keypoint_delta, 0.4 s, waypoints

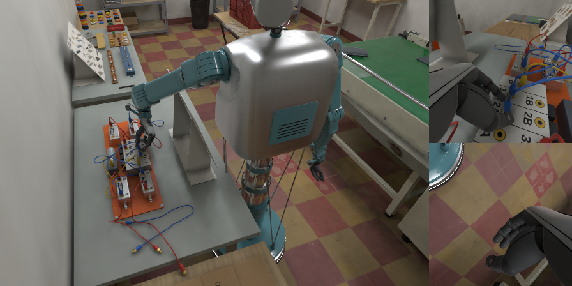R 620 1225 1075, 45 70 -55, -16 67 72, 25, tips 15 27 124, 21 67 125, 4 67 126. L -336 924 999, -43 72 -55, -83 -7 56, 13, tips 13 -28 124, 16 -67 125, 7 -44 67. Base. Camera 1795, 1 67 75, 100 -2 0

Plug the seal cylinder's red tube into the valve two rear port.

R499501500503495496501502503t500500500i500500500m500500499 L515451517497500501505500496t502501500i499500500m500500506 B500500500
